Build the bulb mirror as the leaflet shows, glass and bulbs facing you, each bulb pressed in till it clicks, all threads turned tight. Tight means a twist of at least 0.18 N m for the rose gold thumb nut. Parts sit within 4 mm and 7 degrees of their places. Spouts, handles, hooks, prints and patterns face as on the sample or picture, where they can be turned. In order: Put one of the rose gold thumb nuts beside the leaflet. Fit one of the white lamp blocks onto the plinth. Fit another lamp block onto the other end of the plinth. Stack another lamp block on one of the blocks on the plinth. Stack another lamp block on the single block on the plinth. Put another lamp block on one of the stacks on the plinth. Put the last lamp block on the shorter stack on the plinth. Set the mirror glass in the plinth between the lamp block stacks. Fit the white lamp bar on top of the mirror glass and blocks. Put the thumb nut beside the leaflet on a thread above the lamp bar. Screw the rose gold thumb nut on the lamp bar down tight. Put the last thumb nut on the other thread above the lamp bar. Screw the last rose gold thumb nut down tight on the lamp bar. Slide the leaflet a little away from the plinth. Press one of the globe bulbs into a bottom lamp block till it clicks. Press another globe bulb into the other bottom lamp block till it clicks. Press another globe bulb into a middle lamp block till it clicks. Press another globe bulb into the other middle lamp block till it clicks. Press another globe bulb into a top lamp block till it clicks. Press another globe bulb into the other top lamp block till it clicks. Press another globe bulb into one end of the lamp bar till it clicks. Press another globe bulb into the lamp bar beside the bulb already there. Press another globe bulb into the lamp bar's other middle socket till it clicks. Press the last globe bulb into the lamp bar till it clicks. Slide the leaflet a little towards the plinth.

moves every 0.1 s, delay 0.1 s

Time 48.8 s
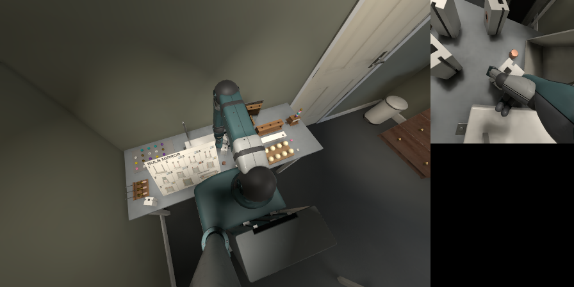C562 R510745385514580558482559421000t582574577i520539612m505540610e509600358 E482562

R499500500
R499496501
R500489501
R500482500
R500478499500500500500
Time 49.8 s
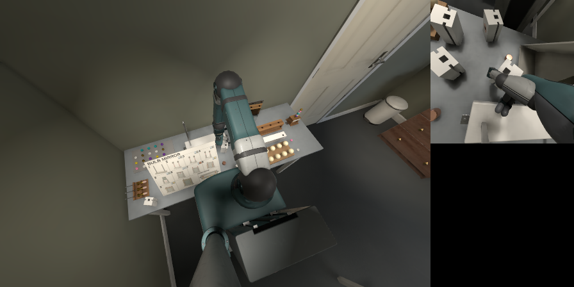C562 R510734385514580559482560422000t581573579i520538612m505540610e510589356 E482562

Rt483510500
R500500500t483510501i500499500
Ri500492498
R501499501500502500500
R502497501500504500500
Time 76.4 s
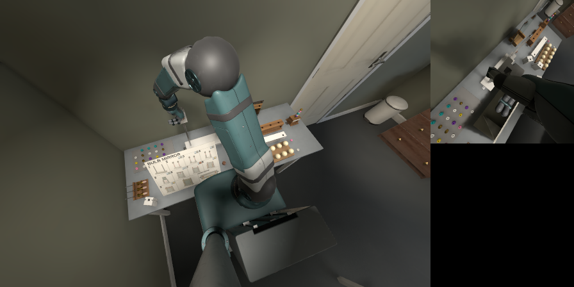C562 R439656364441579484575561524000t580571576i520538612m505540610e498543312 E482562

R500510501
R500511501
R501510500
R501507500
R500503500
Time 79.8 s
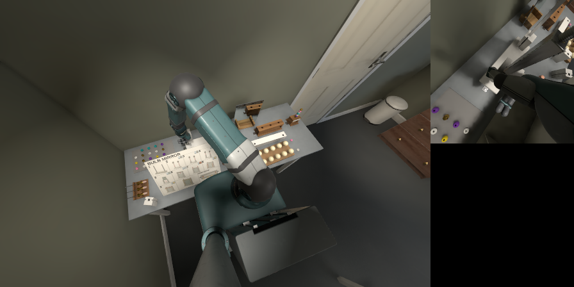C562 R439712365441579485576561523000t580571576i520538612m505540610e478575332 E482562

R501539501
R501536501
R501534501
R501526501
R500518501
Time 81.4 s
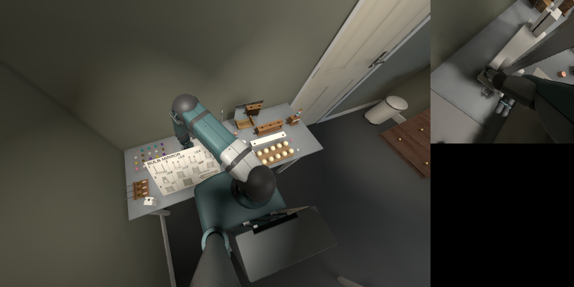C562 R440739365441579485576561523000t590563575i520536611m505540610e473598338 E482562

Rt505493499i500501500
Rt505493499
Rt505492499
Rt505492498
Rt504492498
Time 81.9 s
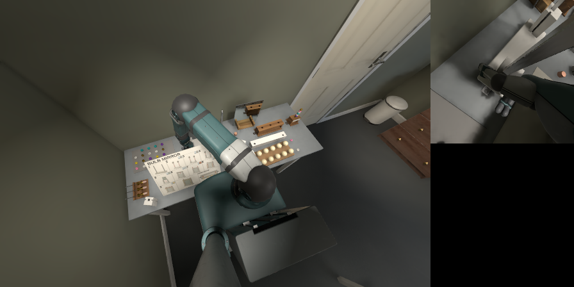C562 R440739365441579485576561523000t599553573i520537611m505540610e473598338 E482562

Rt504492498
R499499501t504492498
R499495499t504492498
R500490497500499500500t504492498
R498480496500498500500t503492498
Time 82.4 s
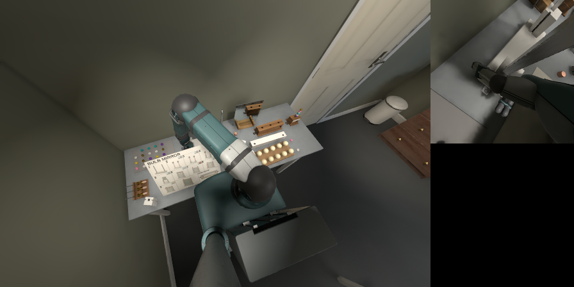C562 R439738364441579485576561523000t605541570i520537612m505540610e473597337 E482562

R496471496500497500500t503493498
R498471495500495500500t501500500
R501477495500492499500t500503501
R506485494499487499500t500503501
R511492494500483499500t500503501
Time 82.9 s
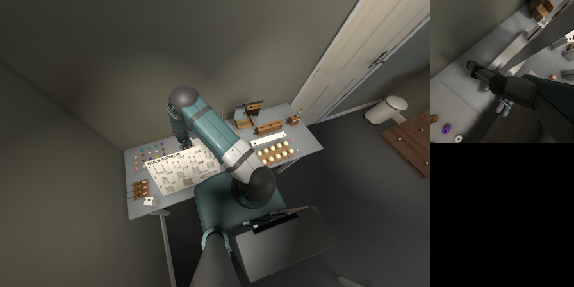C562 R439726362442579481574561529000t608535569i520537612m505540610e474586334 E482562

R515496493500481499500
R518496492499481499500
R519496492499481499500
R521496493499481499500
R524496494499481499500
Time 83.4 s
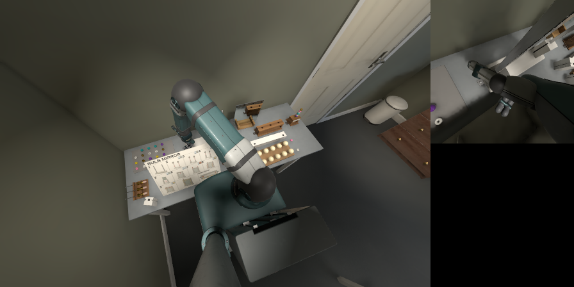C562 R447722357453580462561560551000t608538570i520537612m505540610e478581335 E482562

R526496495499481499500
R529496497498481499500
R531496499498481499500
R536496501497481499500
R539497503497481499500
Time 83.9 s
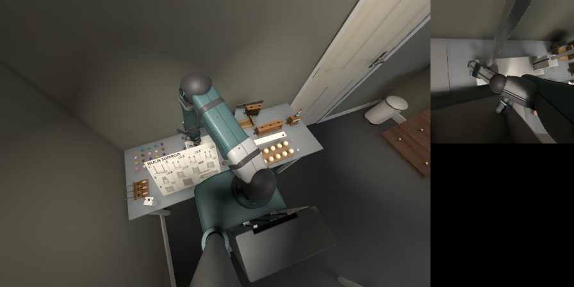C562 R465720355473579445538561569000t608538570i520537612m505540610e488576340 E482562

R542498505496482499500
R545499506496482500500
R547501505496482501500
R548502504497483501500
R550504503498484502500
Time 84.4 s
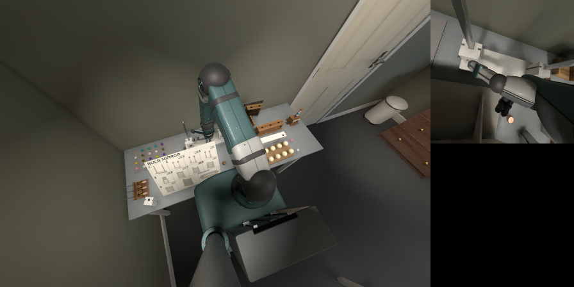C562 R487719357492576435516565574000t608538570i520537612m505540610e500576347 E482562

R550506501498484502500
R550508499499484503500
R549509497500483503500
R547509494501483503500
R544508491501483503500
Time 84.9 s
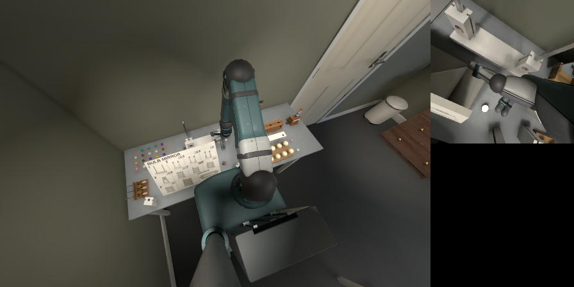C562 R518723357510574434488567573000t608538570i520537612m505540610e523579354 E482562

R540506488502482502500
R536505485502481502500
R532504482503481502500
R529503481503481501500
R527502481503481501500
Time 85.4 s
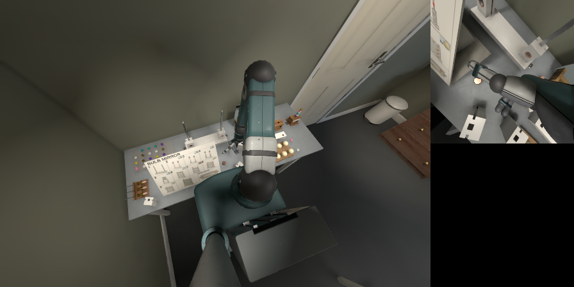C562 R539726349528578443462563567000t608538570i520537612m505540610e539580355 E482562

R524502481503482500500
R520502483502484500500
R515501485502487500500
R510500490501492500500
R506500494501495500500
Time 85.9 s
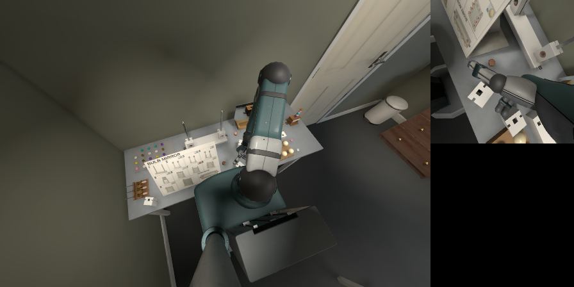C562 R550727341542580457444560557000t608538570i520537612m505540610e548580353 E482562

R503500497
hold
hold
hold
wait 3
R503501497
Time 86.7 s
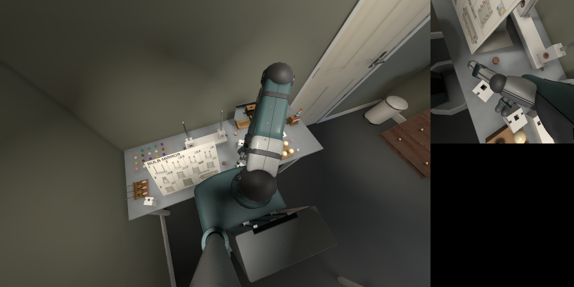C562 R552727340544580459442560555000t608538570i520537612m505540610e549580353 E482562

R507503493
R513506488
R517510484500499500500
R516517485
R511522489
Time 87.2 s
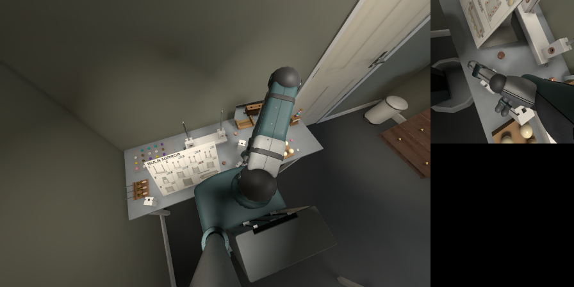C562 R558731334544580459442560555000t608538570i520537612m505540610e556583352 E482562

R506525494499500500500
R502524498
R499521499500500500500
R498518499
R498513499
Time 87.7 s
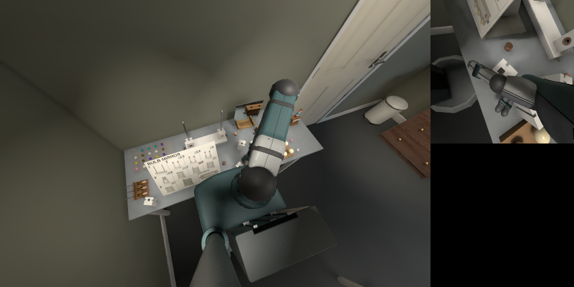C562 R560743332544580458442560554000t608538570i520537612m505540610e562596354 E482562

R498508498
hold
hold
hold
Rt495513505
Rt491518506
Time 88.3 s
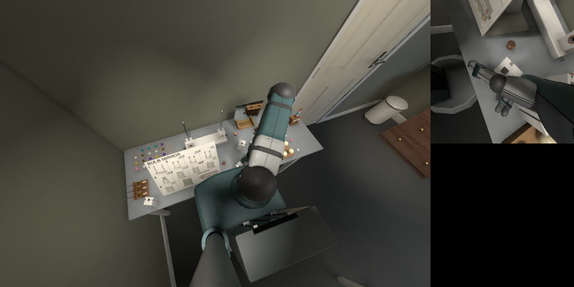C562 R559746331544580459442560555000t608538570i520537612m505540610e562600355 E482562

Rt480525505
Rt478524503
Rt476522501
Rt474518498
Rt473516497
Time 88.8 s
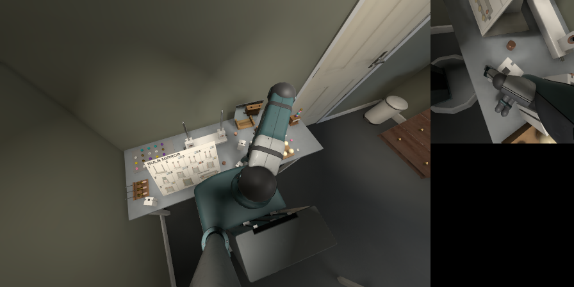C562 R559746331544580458442560554000t587567576i520537612m505540610e561600355 E482562

Rt473515496
Rt474513496
hold
hold
R500498501
R500494501
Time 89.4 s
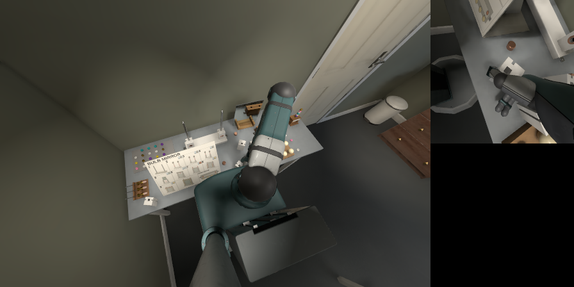C562 R559746331544580458441560554000t580572574i520539612m505540610e561600355 E482562

R500487500
R501481500
R501479500
R500479500
R500484500
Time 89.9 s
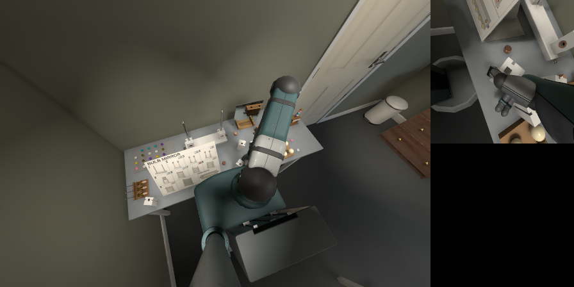C562 R559737332544580459442560555000t580572574i520539612m505540610e561592354 E482562

R500490500
R500495500
R500498500
hold
hold
R499498501500502500500
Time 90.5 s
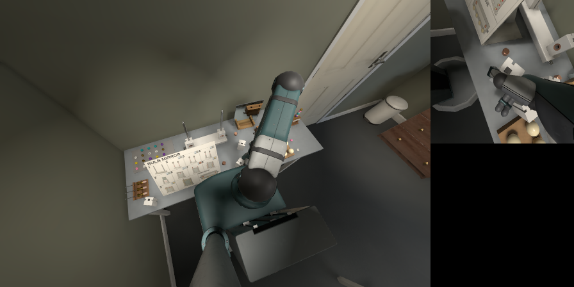C562 R559734331544580459442560555000t580572574i520539613m505540610e561587352 E482562

R498495502500504500500
R496490504500507500500
R494484506500510500500
R492479509500513500500
R489475510499516500500
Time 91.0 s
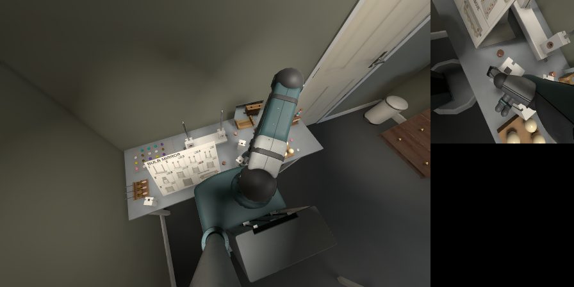C562 R557729333540580455448560560000t580572574i520539612m505540610e558583351 E482562

R488473511499518500500
R487472512500519500500
R486471512500519500500
R485471513499519500500
R484471513499518500500
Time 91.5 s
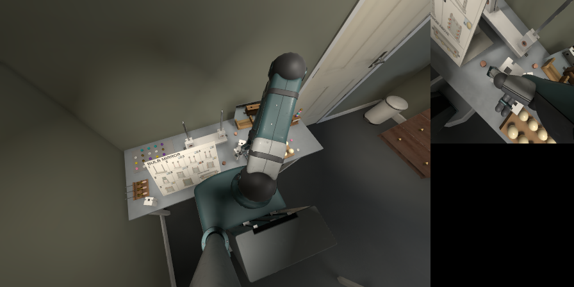C562 R550715339523580444470560574000t580572574i520539612m505540610e550568346 E482562

R484470514499518500500
R484470514500519500500
R483470514500519500500
R482470515500519500500
R482470516500519500500
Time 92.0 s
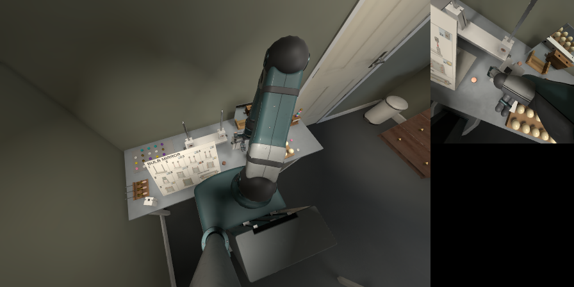C562 R540699346502579439497561579000t580572574i520539613m505540610e541554337 E482562

R482470516500518500500
R481470516500518500500
R481471517500519500500
R480471517500519500500
R480471518500519500500
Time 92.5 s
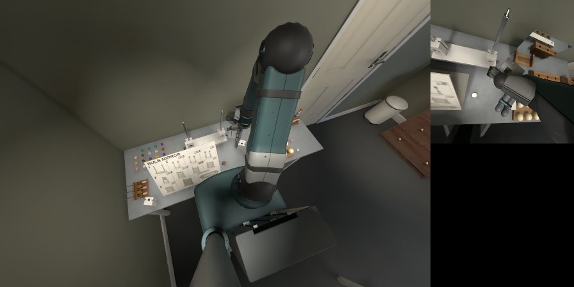C562 R528681355480579442527561575000t579572574i520539612m505540610e532542323 E482562

R480471518501519500500
R480472518501518500500
R480473519501518500500
R480474520500519500500
R479475521501519500500
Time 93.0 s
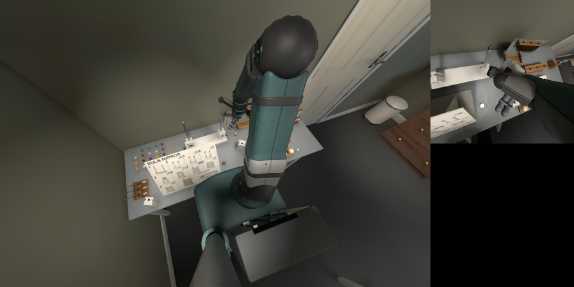C562 R518668365463580452549560564000t580572574i520539612m505540610e529538316 E482562

R479478521501518500500
R480480521501518500500
R480483521501519501500
R480487522501519501500
R481491521501518501500
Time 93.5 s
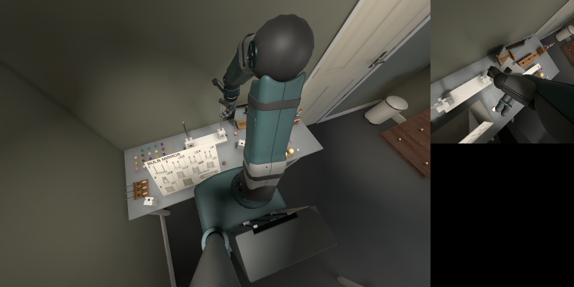C562 R506656376449580469567560544000t580572574i520539612m505540610e525536313 E482562

R483495519501517501500
R488500513501514501500
R492504509500510501500
R496506505500505500500
R499508501
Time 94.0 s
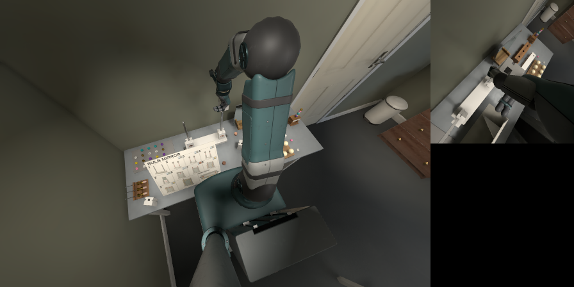C562 R498654386442580485576560524000t580572574i520539613m505540610e522539317 E482562

R500506500501500500500
hold
hold
hold
hold
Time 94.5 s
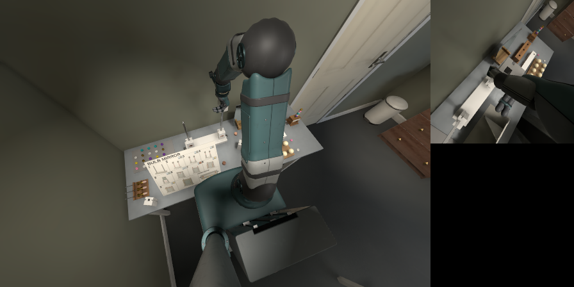C562 R497657386442580486577560523000t579572574i520539612m505540610e521539318 E482562

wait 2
R501504500
R501508500
R501510500
R500510500
R500509500
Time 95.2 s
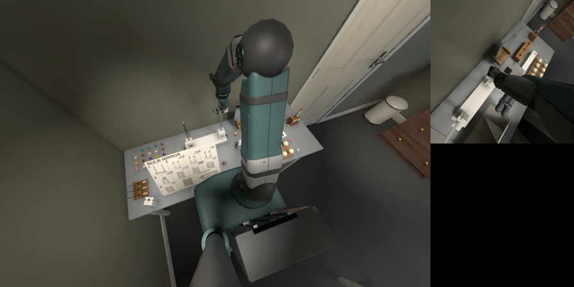C562 R498660386442580486577560523000t580573574i520539612m505540610e521540320 E482562

R500507500
hold
hold
hold
R500502500
R500504500
